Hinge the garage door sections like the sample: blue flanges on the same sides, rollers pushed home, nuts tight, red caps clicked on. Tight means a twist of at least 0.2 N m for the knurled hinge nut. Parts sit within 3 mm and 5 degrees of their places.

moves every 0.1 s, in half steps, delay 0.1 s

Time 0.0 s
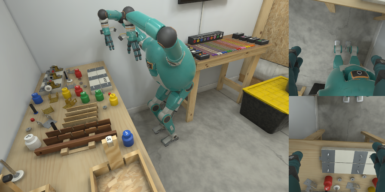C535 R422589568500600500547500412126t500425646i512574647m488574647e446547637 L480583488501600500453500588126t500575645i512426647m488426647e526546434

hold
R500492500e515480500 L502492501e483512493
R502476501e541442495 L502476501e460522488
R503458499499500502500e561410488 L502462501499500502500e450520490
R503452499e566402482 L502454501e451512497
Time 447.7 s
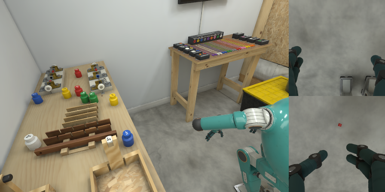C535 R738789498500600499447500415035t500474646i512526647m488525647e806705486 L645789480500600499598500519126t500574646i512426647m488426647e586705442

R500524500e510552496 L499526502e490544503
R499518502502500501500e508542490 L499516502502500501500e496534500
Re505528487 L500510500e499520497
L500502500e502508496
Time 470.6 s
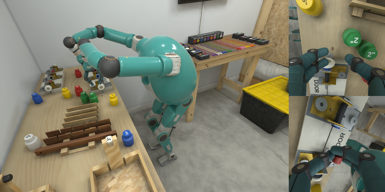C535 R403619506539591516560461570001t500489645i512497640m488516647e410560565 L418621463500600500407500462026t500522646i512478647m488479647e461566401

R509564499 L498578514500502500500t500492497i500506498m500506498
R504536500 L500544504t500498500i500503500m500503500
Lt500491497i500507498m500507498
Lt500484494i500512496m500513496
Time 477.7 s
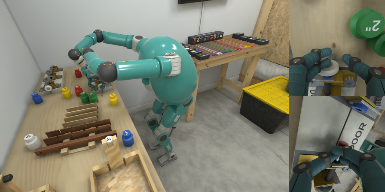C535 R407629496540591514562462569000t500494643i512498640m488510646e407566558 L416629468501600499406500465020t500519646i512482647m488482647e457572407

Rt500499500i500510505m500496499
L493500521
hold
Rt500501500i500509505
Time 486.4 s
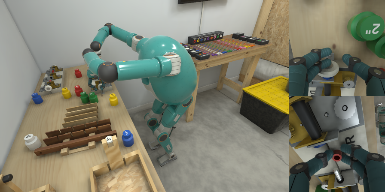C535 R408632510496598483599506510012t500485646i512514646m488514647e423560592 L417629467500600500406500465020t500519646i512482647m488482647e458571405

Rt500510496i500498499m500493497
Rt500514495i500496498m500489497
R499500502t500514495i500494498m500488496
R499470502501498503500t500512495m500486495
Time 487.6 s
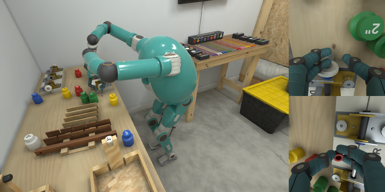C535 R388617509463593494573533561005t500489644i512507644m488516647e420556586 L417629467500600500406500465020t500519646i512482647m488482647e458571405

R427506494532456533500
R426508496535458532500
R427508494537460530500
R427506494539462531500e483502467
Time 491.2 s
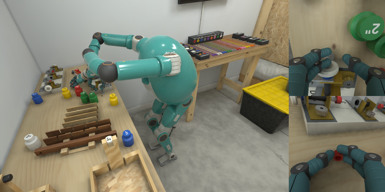C535 R350641506415550515499469595011t500486645i512509643m488518647e407570559 L417629467500600500406500465020t500519646i512482647m488482647e458571405

Rt500490500i500511502m500508499
Ri500510502m500504500
Ri500508502
hold
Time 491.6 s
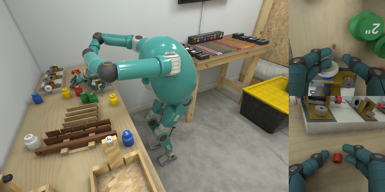C535 R350641506415550515499469595029t500476645i512520645m488524646e407570559 L417629467500600500406500465020t500519646i512482647m488482647e458571405

Ri500503501
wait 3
R503498499
R510494497
R519490497
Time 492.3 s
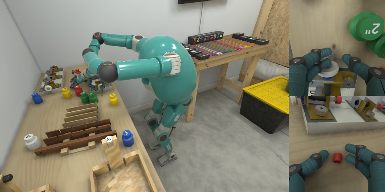C535 R352640506415550515499469595030t500476645i512523646m488524647e407570559 L417629467500600500406500465020t500519646i512482647m488482647e458571405

R526486495
R530476495
R530462495
R523460497
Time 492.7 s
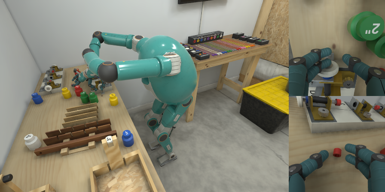C535 R358633505415550515499469595030t500476645i512523646m488524647e407567560 L417629467500600500406500465020t500519646i512482647m488482647e458571405

R512478498
hold
hold
hold
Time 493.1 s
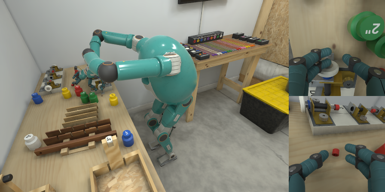C535 R359632505415550515499469595030t500476645i512523646m488524647e408565561 L417629467500600500406500465020t500519646i512482647m488482647e458571405

R490498503497500475500t500501500i500499500m500499500
R481494505495500450500t500505499i500496499m500495499
R476488505492498440500t500502500i500498500m500498500
R476492505492496440500t500499500i500501500m500500501
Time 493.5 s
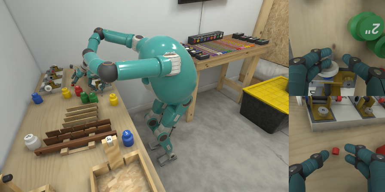C535 R356631506433573514491473596025t500479645i512521646m488521646e410561566 L417629467500600500406500465020t500519646i512482647m488482647e458571405

R474492505491496442500t500498501m500502501
R474492505491496442500m500501500
R474494505490496440500
R474498505490496440500
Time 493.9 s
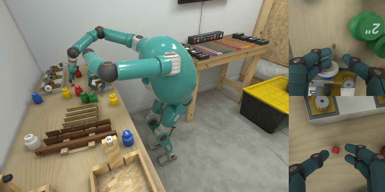C535 R351630507470595507480487597029t500477646i512523646m488522647e409562564 L417629467500600500406500465020t500519646i512482647m488482647e458571405

R478506502491494449500
R482510501491496458500
R490508503495498476500
hold
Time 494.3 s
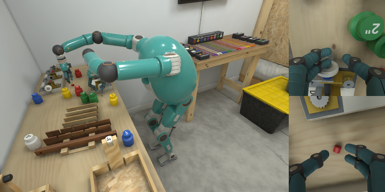C535 R348632507500600500475500597029t500477646i512523646m488522647e406568553 L417629467500600500406500465020t500519646i512482647m488482647e458571405

R499500502500500500500
hold
hold
R497500503501500507500
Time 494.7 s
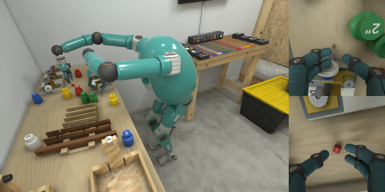C535 R348632507500600500475500597029t500477646i512523646m488522647e406568553 L417629467500600500406500465020t500519646i512482647m488482647e458571405

R494504504503500514500
R497520503502500512500
R500540500
R500548500e498512499
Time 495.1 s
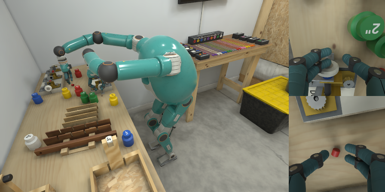C535 R347638508493600501475497597029t500477646i512523646m488522647e406569556 L417629467500600500406500465020t500519646i512482647m488482647e458571405

R498540499e499512497
R498520499
R500508500
hold
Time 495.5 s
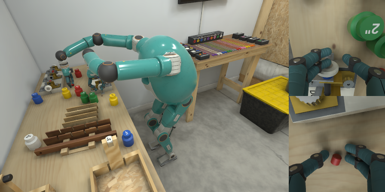C535 R347641507493600501475497597028t500477646i512523646m488522647e406570555 L417629467500600500406500465020t500519646i512482647m488482647e458571405

hold
Rt500505500i500496500m500495500
hold
Rt500505500i500496500m500495500
Rt500505500i500496500m500495500
Rt500505500i500496500m500495500
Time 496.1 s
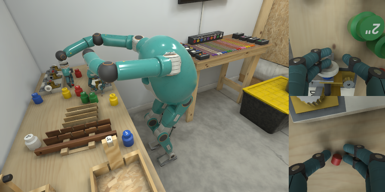C535 R347641507493600501475497597020t500481646i512519646m488518647e406571555 L417629467500600500406500465020t500519646i512482647m488482647e458571405

Rt500505500i500496500m500495500
Rt500505500i500496500m500495500
Rt500500499i500496500m500500499
Rt500500499i500496500m500500499
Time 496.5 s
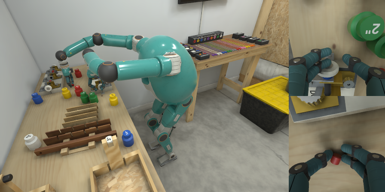C535 R347641507493600501475497597013t500484646i512515646m488515647e406570555 L417629467500600500406500465020t500519646i512482647m488482647e458571405

Rt500503499i500501500m500498499
Rt500513496i500494498m500490497
Rt500522491i500488494m500483494
Rt500526486i500482491m500477490
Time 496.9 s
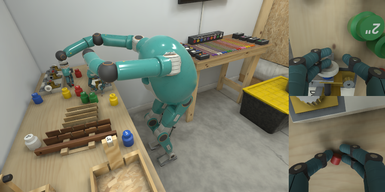C535 R347641507493600501475497597010t500487645i512511646m488515647e406571555 L417629467500600500406500465020t500519646i512482647m488482647e458571405

Rt500524487i500486493m500476489
R508486501501504498500t500522488i500492497m500474489
R523456503500512496500t500520490i500497500m500473488
R550434499502528490500t500519490m500471487
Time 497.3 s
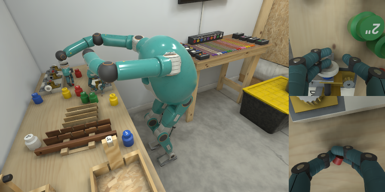C535 R348639508494600502477497597000t500491644i512498640m488518648e406568557 L417629467500600500406500465020t500519646i512482647m488482647e458571405

R588438497506546481500
R609450497512558477500
R617456500514562476500e513462521 Le500500500
R617458499516564476500e513464516
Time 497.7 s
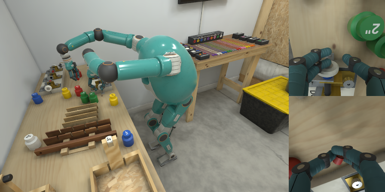C535 R367627507509599507511492599000t500491644i512498641m488518648e409560562 L417629467500600500406500465020t500519646i512482647m488482647e458571405

R619460499521564476500e515468517
R617466500523560477500
R615478500526558478500
R591504499524550484500
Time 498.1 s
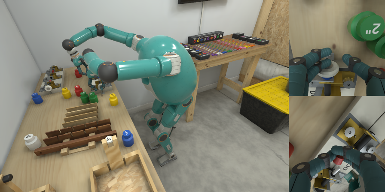C535 R396618507531594514555471578000t500491644i512498641m488518648e412554565 L417629467500600500406500465020t500519646i512482647m488482647e458571405

R552542500518536488500t500518491i500497498m500470486
R522550500510520491500
R505528498504508495500m500469485
R501506498
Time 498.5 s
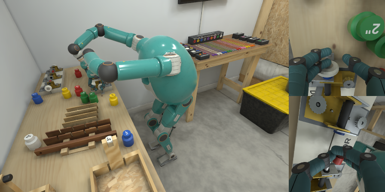C535 R403626507539591516565460565000t500491644i512498640m488517648e411557565 L417629467500600500406500465020t500519646i512482647m488482647e458571405

hold
hold
R499504497500496500500
R498506495502492501500 L501502498
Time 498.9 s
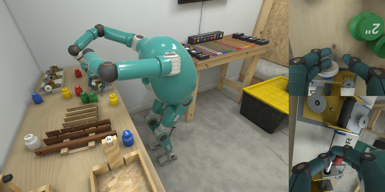C535 R404626507539591516565460565000t500490644i512498640m488517648e411557564 L417629467500600500406500465020t500519646i512482647m488482647e458571405

R499506493502492501500
R499508491502492501500
R500514494 L501500498
R502518496
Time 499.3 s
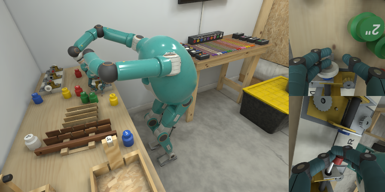C535 R403627506538591520561460568000t500490644i512498640m488517648e410558561 L417629467500600500406500465020t500519646i512482647m488482647e458571405

R502514496
R502510496 L500502500
R502504496
R502502494 L499500502
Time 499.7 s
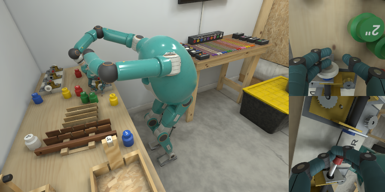C535 R404630505537591520561460568000t500490644i512498640m488517648e409559560 L417629467500600500406500465020t500519646i512482647m488482647e459572404

R503500493 L498500504
R503500493e501492492 L498500504
R504498491t500518491m500468484 L498500504
R503498493
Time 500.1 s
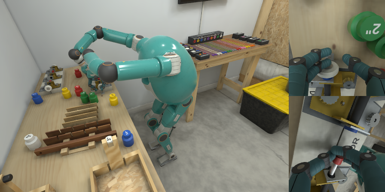C535 R404630503537591520561460568000t500490644i512498640m488517648e409558559 L417629467500600500406500465020t500519646i512482647m488482647e458572405

R502500496 L499500502502498501500
hold
L500500500500500500500
R500500500
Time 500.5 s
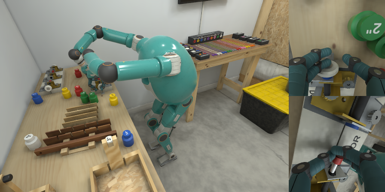C535 R404630503537591520561460568000t500490644i512498640m488517648e409558558 L417629467500600501407500464020t500519646i512482647m488482647e458572405

Rt500516493i500499500m500473487
R501500498t500512495i500502501m500476489
Rt500509497i500504502m500478490 Lm500499500
R500500500493502497500t500508497i500505502m500479491
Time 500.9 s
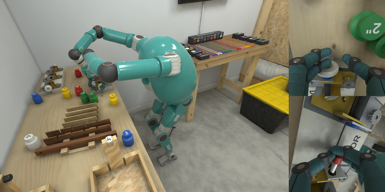C535 R405630502538591519561460568002t500489645i512500641m488516647e409558558 L417629467500600500407500464020t500519646i512482647m488482647e458572405

R499500502485504494500t500507497i500505502m500481492
R498500506478508491500i500504502m500483493
R498502506474510489500t500508497i500503502m500484494
R498502504472512489500t500508497m500485494
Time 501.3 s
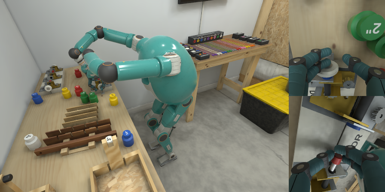C535 R405630503544590502563468571006t500487646i512505644m488515647e410560566 L417629467500600500407500464020t500519646i512482647m488481647e458572405

R498502504472510489500i500502501
R498500506470510488500t500507497 Lm500501500
R498502506470510488500m500486495
R498502504470512488500
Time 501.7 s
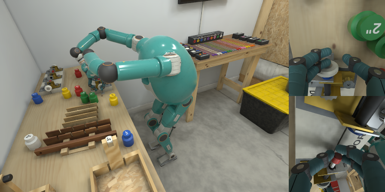C535 R405631503551583479566477571007t500487646i512506644m488516647e413564576 L417629467500600500407500464020t500519646i512482647m488482647e458572405

R498502504472512489500i500501500 Lm500501499
R499502502479508493500
hold
R498500499502500501500
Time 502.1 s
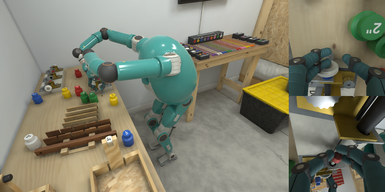C535 R405631503553578467569483570007t500487646i512507644m488516647e415567582 L417629467500600500407500464020t500519646i512482647m488482646e458572405

R498498499507498503500
hold
hold
hold
